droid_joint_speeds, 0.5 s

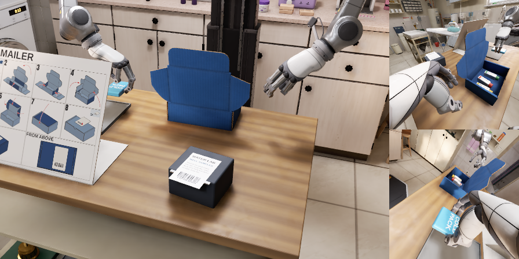R joints 79 54 -126 78 -3 34 63, 615 -227 880, 0 1 -100, 2 100 1, 55, tips 12 12 134, 26 83 135, 7 84 135, -11 46 60. L joints 91 63 -143 99 57 25 68, 605 272 943, -25 -43 -87, -86 50 0, 41, tips 14 -22 134, 26 -79 136, 7 -80 135, -10 -44 72. Torso joints 820. Base. Camera 1655 340 1410, -82 -24 -51, -29 96 1

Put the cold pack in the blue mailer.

[0.23, -0.23, -0.02, 0.45, -0.06, -0.50, 0.36, 0.61, 0.000, 0.000, 0.000, 0.000, 0.000, 0.000, 0.000, 0.000, 0.000, 0.000, 0.000, 0.000, 0.00, 0.00, 0.00, 0.00, 0.00, 0.00, 0.00, 0.60, 0.000, 0.000, 0.000, 0.000, 0.000, 0.000, 0.000, 0.000, 0.000, 0.000, 0.000, 0.000, 0.000, 0.000, 0.000, 0.000]
